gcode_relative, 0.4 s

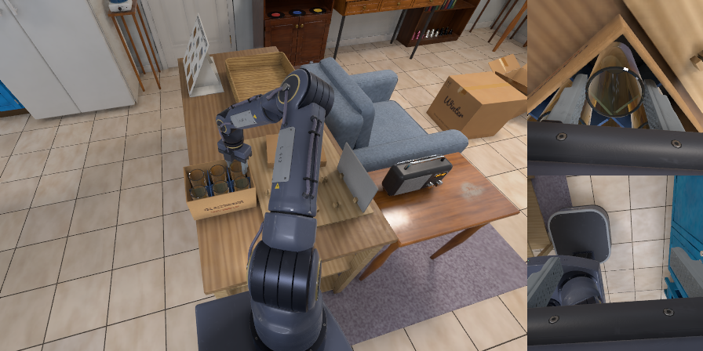R 370 -317 595, 0 0 -100, 0 -100 0, 110. L 44 687 111, 1 0 -100, 72 -70 0, 55. Base. Head 76 52. Camera -10 75 829, 15 60 -79, 97 -25 0

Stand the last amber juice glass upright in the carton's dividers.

T1 G91 G1 X-0.2 Y-0.4 Z0.0
T2 G91 G1 X0.5 Y0.4 Z0.2 A0.0 B0.0 C0.0 S70.2
